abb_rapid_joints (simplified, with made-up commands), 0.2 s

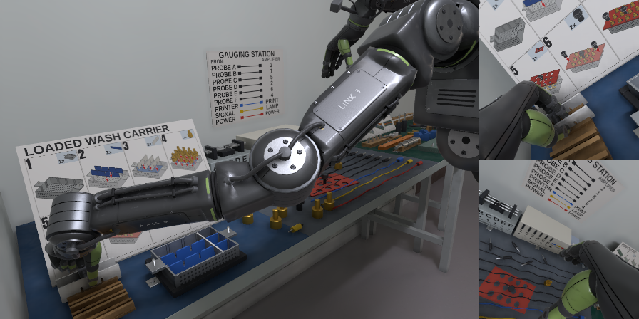R joints 111 11 -86 106 -105 95 -86, 424 51 363, 0 0 -100, 100 0 0, 96, tips 15 -12 123, 21 106 124, 4 106 125, -13 107 122, -28 104 102. L joints -12 55 52 39 84 -59 -68, 247 782 33, 16 4 -99, -95 -26 -16, 5, tips 15 -34 125, 23 -54 126, 6 -54 125, -10 -40 66, -21 -39 60. Torso joints 471. Base. Camera -326 694 394, 89 -36 -29, -40 -92 -6
T_ROB_R: MoveAbsJ [110.8,10.7,-85.9,106.4,-105.0,95.4,-85.6], v10, fine, tool0;
T_ROB_R: g_MoveTo 96.0;
T_ROB_R: Set_thumb [15.0,-12.0,123.1];
T_ROB_R: Set_index [21.1,105.6,124.2];
T_ROB_R: Set_middle [4.0,106.3,125.3];
T_ROB_R: Set_ring [-12.5,106.7,121.6];
T_ROB_R: Set_little [-28.1,104.4,102.2];
T_ROB_L: MoveAbsJ [-12.1,54.7,52.3,39.2,83.7,-58.9,-67.5], v10, fine, tool0;
T_ROB_L: g_MoveTo 4.7;
T_ROB_L: Set_thumb [15.3,-33.9,125.0];
T_ROB_L: Set_index [23.5,-53.5,125.9];
T_ROB_L: Set_middle [5.9,-53.6,125.1];
T_ROB_L: Set_ring [-10.0,-40.1,65.9];
T_ROB_L: Set_little [-21.4,-39.1,59.6];
Set_torso [471.1];
Set_base [0.0,0.0,0.0];

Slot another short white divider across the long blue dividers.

T_ROB_R: MoveAbsJ [110.8,10.9,-85.8,106.5,-104.9,95.4,-85.6], v10, fine, tool0;
T_ROB_L: MoveAbsJ [-13.1,54.8,52.6,40.8,83.4,-59.3,-65.9], v40, fine, tool0;
T_ROB_L: g_MoveTo 0.0;
T_ROB_L: Set_thumb [15.3,-40.8,123.0];
T_ROB_L: Set_index [23.0,-51.1,124.4];
T_ROB_L: Set_middle [5.9,-53.2,124.2];
T_ROB_L: Set_little [-20.9,-39.1,59.0];
Set_base [0.0,0.1,0.0];
